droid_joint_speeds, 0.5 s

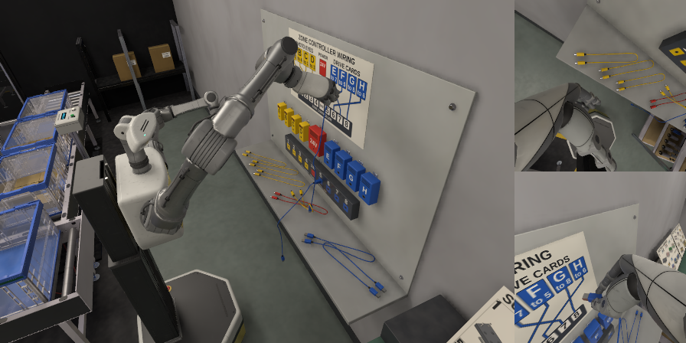R joints 148 62 -116 74 -83 74 -70, 689 -218 1407, 60 32 -73, 47 -88 1, 2, tips 16 38 134, 17 63 135, 7 48 68, -11 47 59. L joints 10 86 -5 92 -61 89 -109, 463 408 990, -23 -89 -38, -37 -28 89, 104, tips 9 10 133, 25 -112 135, 6 -113 135, -11 -113 131. Torso joints 632. Base. Camera 160 -1030 1856, 24 76 -60, 93 -37 -10

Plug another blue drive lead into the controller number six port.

[0.00, -0.02, 0.04, -0.17, 0.04, 0.07, -0.16, 1.00, 0.000, 0.000, 0.000, 0.000, 0.000, 0.000, 0.000, 0.000, 0.000, 0.000, 0.000, 0.000, 0.00, 0.00, 0.00, 0.00, 0.00, 0.00, 0.00, 0.00, 0.000, 0.000, 0.000, 0.000, 0.000, 0.000, 0.000, 0.000, 0.000, 0.000, 0.000, 0.000, 0.000, 0.000, 0.000, 0.000]
